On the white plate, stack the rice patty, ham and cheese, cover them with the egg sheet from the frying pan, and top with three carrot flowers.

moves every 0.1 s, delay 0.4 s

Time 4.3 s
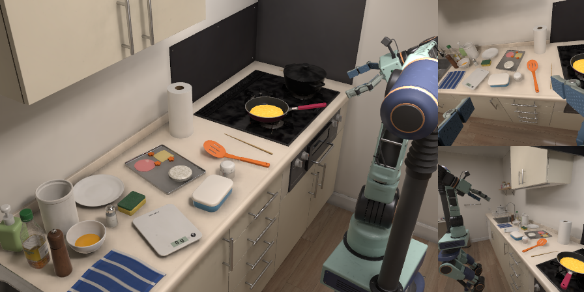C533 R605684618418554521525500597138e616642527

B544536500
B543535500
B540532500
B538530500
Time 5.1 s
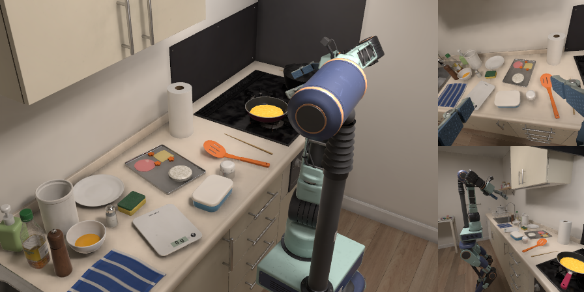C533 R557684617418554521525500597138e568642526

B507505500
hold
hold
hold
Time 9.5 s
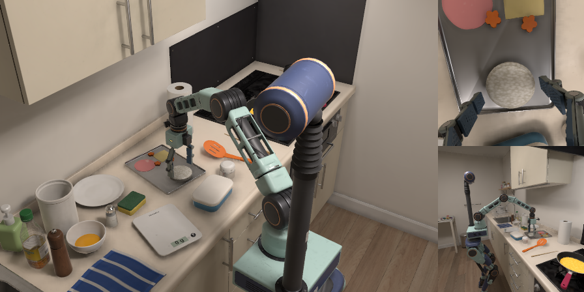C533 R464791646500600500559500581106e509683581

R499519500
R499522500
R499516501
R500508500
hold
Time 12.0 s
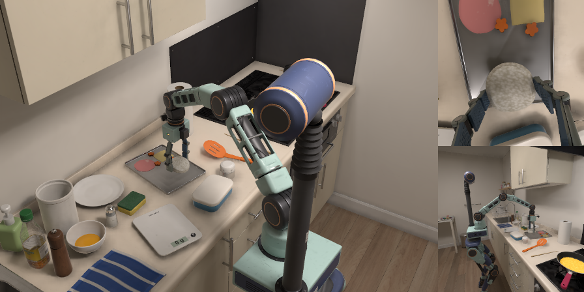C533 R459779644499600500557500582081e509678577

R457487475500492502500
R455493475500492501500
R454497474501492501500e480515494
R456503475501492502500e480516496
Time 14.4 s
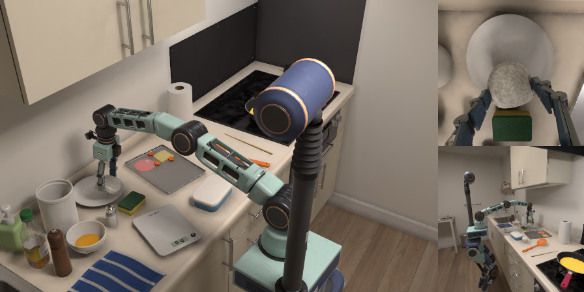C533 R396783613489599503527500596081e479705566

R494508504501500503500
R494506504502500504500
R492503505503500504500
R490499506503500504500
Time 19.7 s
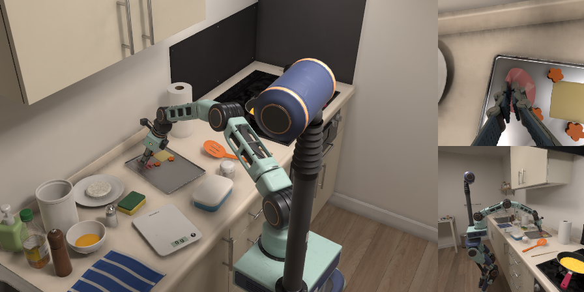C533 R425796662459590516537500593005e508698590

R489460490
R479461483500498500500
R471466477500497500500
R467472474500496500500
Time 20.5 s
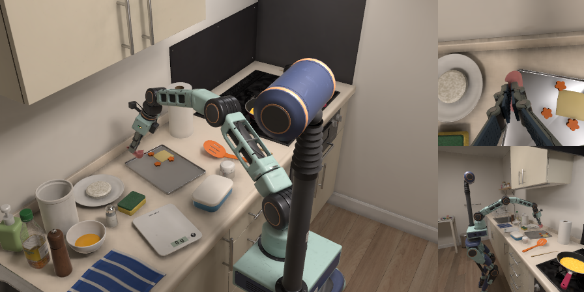C533 R413770652459590514533500594004e503689581

R472520479500497501500
R482514486
R491507493
hold
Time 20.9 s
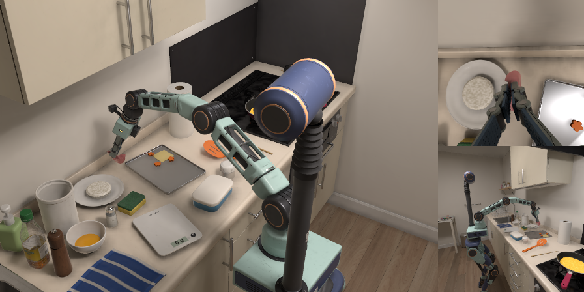C533 R397773640458590512529500596004e493694576

R500500500500499500500
R501500501
hold
hold
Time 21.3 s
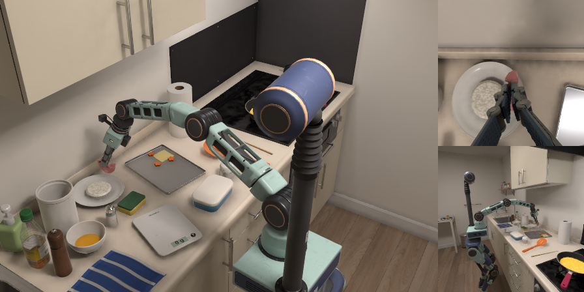C533 R392777636458590512528500596004e490697575

hold
hold
R498507493e503497499
R497514485e501494498
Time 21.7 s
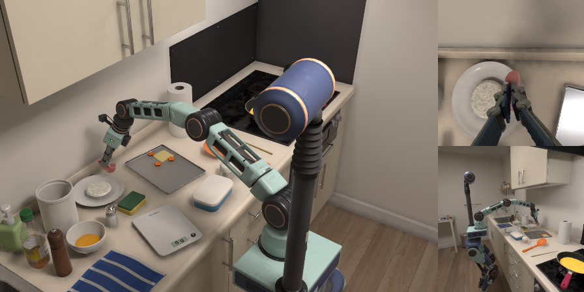C533 R392777636458590511527500596004e490697575

R496516480e499492494
R494512478e498492492
R494510477
R494507477
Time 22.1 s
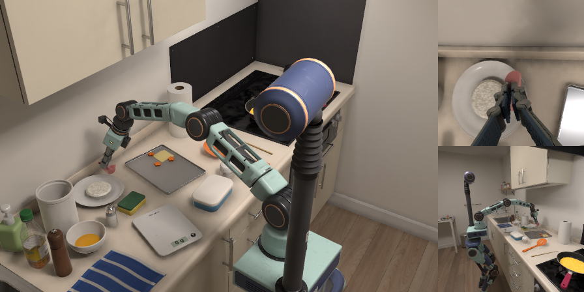C533 R391780633458590512527500596004e491696575

R494505478
R495503480500500500516
R496501484
R498498488
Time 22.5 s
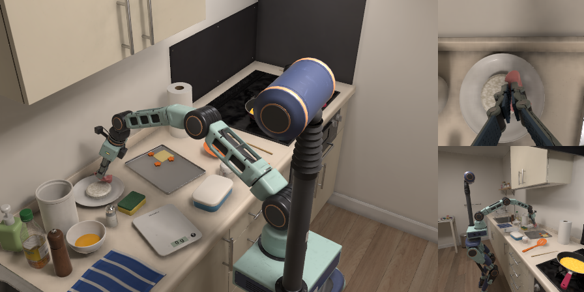C533 R389784623458590512527500596004e489692571

hold
hold
hold
R500500500
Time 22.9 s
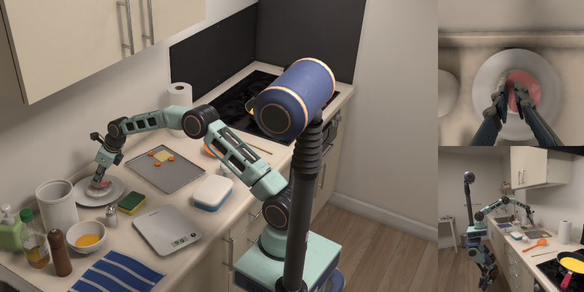C533 R387784616458590512527500596020e488689567

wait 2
R499498495500500500520
R499493491500500500522
R502482491
R508472497
R518474512500501500500
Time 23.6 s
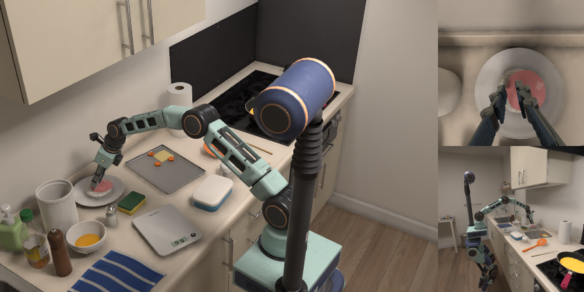C533 R387784616458590512527500596020e488689567

R528483527500503499500
R535492537499506499500
R537497539499509500500e520492513
R538499541500510500500e520494513
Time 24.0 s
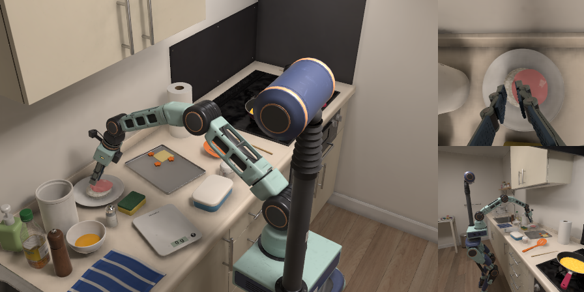C533 R389775614457590512527500596028e492682565

R537500540500509500500
R537501540500509500500
R537501540500509500500
R537501541500509500500
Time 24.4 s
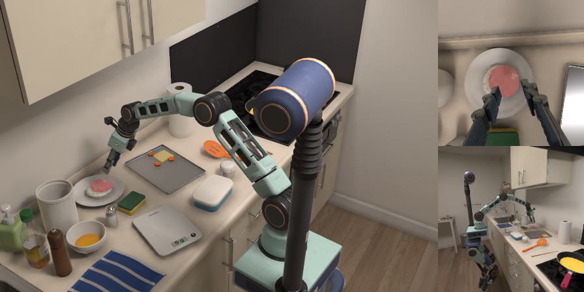C533 R404772629459590516537500593042e501678570

R536502540500509499497
R537504541501509499500
R537506540501508500500e515506516
R536512538500507500500
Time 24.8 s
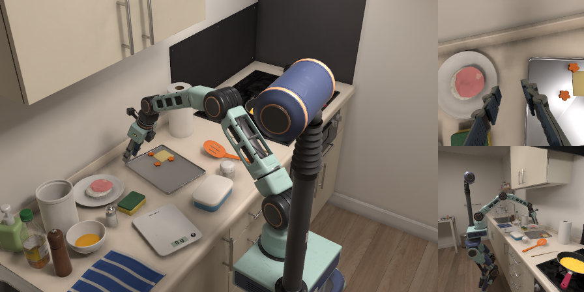C533 R420772646461590521549501587042e507677575

R534516537500506500500
R524517528500505500500
R517515519501504500500
R509509510
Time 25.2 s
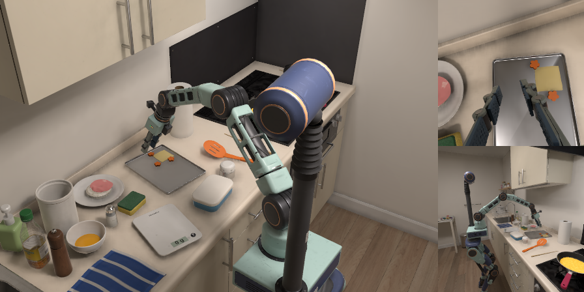C533 R437775663465590526560500580039e513680581

R503502503500501500500
hold
hold
R495512503500502500500
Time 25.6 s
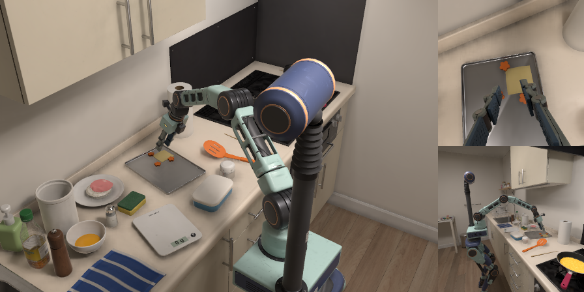C533 R447782674466590528565500576039e515685586

R490524507500504500500
R489529508500505500500
R491524507501504500500
R493519506501503500500
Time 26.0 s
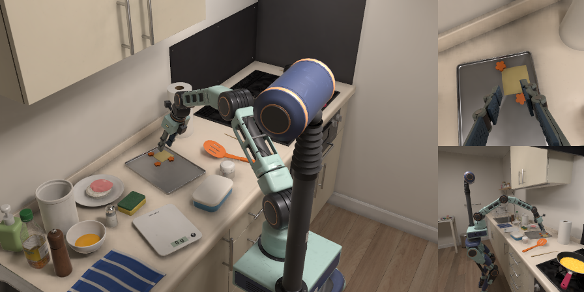C533 R447782675467590528565500576039e514686586

R494515505
R497508503500500500500
hold
hold
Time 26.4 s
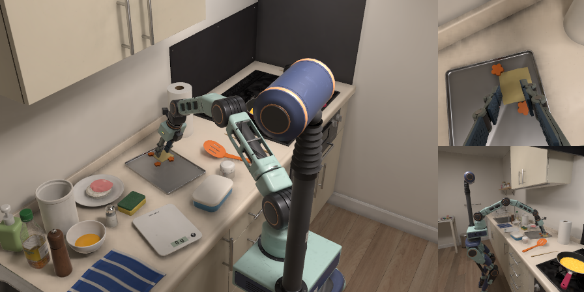C533 R443793677469590530570500572039e509695589

hold
R500504500500500500492
R500503501499500500490
R501503501499499500490
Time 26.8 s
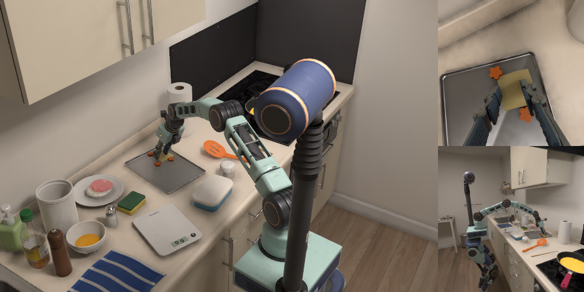C533 R442795679469590531570500571039e508697589

R501503501499499501490
R501504501500500500490
R501504502500500500490
R501504501499500500490
R501504502499500500491
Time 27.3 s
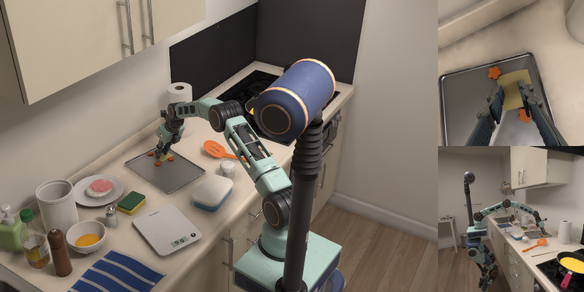C533 R442795679469590531570500571029e508697589

R501503501499500500493
R500500500500500500495
R501493500
R500485499
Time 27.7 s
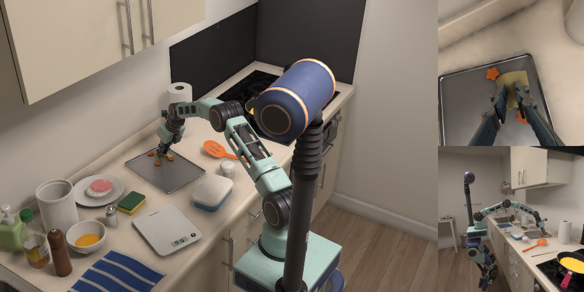C533 R442795680469590531570500571010e508698590

R497473496500499500500
R492466492500498500500e504483494
R483464483500495500490e501482491
R474468475500491500500
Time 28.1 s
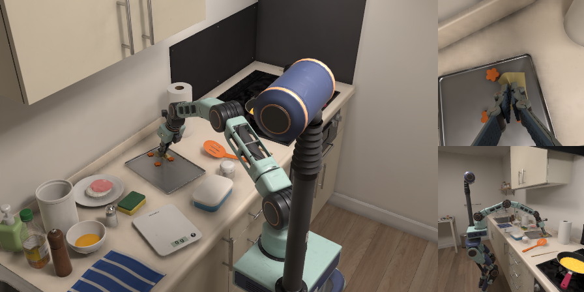C533 R442793680469590531570500571004e509697589

R467472469499489500500
R466475467499490500500
R464480466500490500500
R463486465500489500500
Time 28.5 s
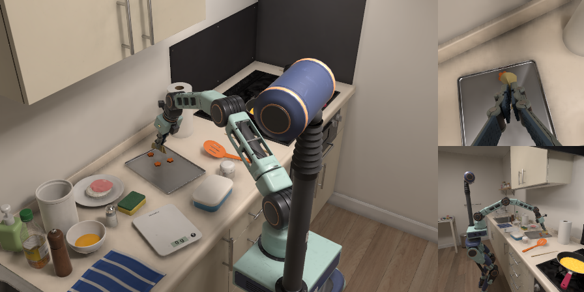C533 R437780675467590529567500575004e509689585

R462491464500489500500
R463497464500490500500
R462502463500489501500
R462508464500489501500
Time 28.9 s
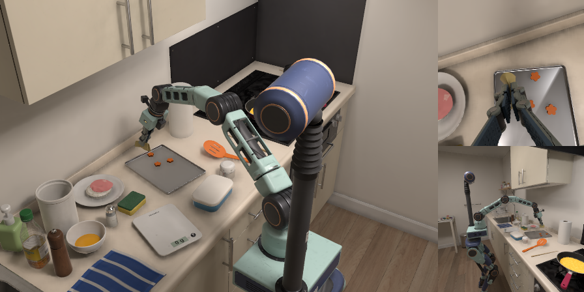C533 R422770661463590524554500584004e503686579

R464514466500490500500
R467520468500490500500e484517497
R474519476500492501500e489515501
R483515484499495501500
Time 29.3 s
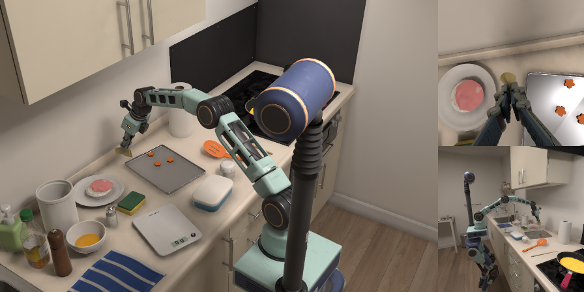C533 R405769646460590518541500591004e497688575

R491507492500497501500
hold
hold
hold
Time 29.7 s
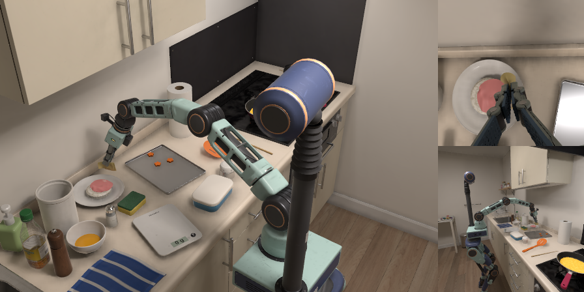C533 R392777634458590513529500596004e491694574

hold
hold
hold
R499508493
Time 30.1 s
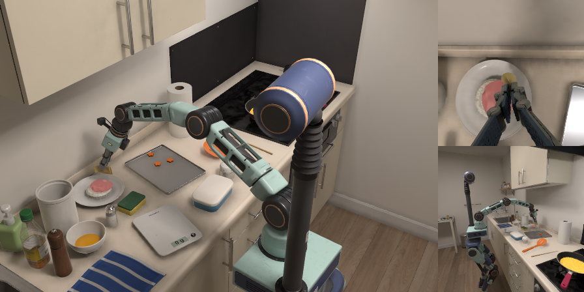C533 R391778632457590512527500596004e491694574

R498515486500500499500
R496516481
R495511479500500500500
R494507478
R495504480500500500516
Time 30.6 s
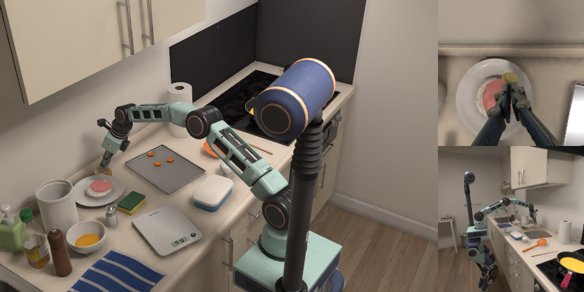C533 R391781630458590512527500596004e490694573

R496501484
R498499490
R500499495
R500500498
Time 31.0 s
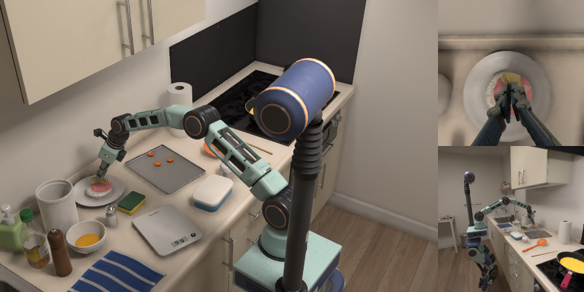C533 R388785621458590512528500596007e489691569

hold
hold
hold
R500505499
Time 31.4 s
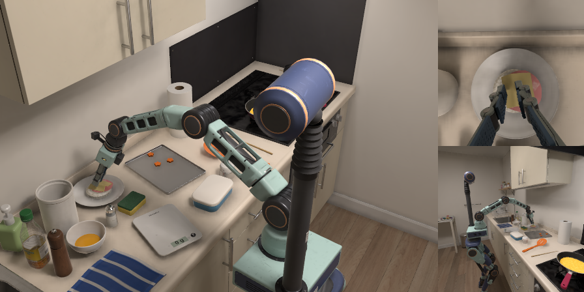C533 R388784618458590512528500596020e488689567

R499511498
R499513497
R499511498
R500506499
R500501500500500500506
R501490499
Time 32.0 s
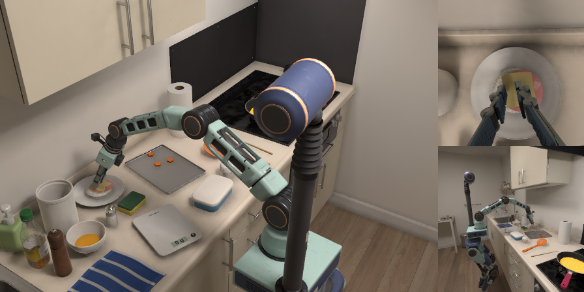C533 R387787617458590512528500596020e487691567

R503478499500500500520
R510471496
R516473493
R518482490
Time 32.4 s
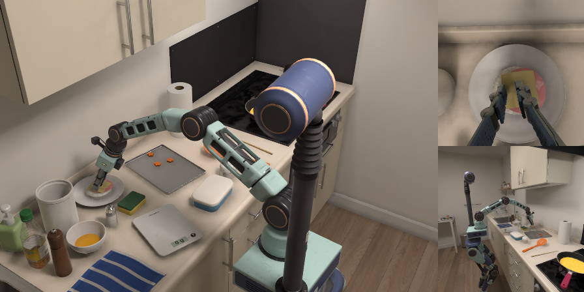C533 R387789617458590512528500596022e488690567

R518492489
R511498493
hold
hold
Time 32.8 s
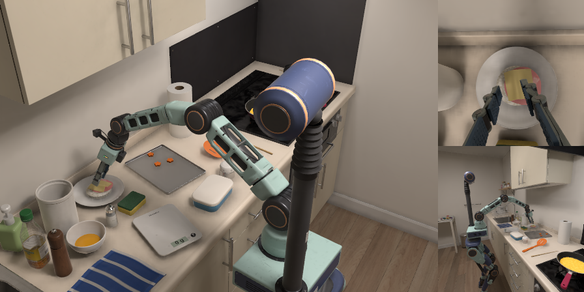C533 R392777615457590513528500596040e493680564

hold
hold
B500497500
B500492500
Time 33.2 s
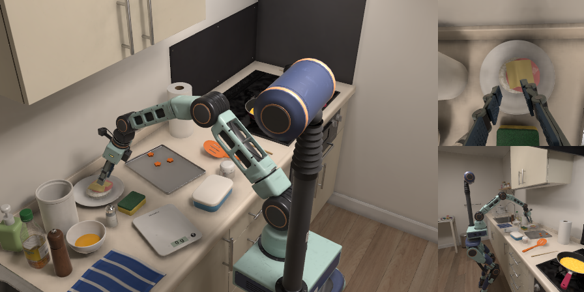C533 R396776612458590512528500596040e495677563

B500486500
B501481500
B501477500
B501473500
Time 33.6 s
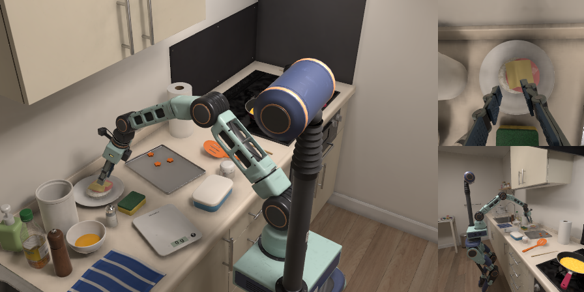C533 R397776613458590512528500596040e496677564

B501469500
B501466500
B501464499
B502463499
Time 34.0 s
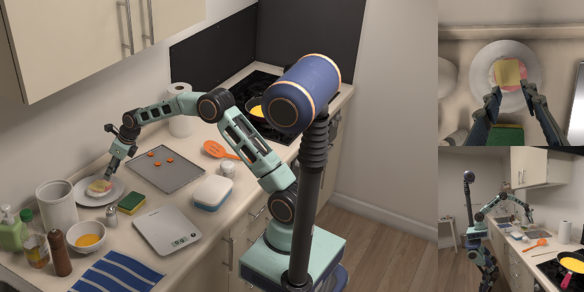C533 R402776621458590512528500596040e502677572

B502464500
B502465500
B501467500
B501469500
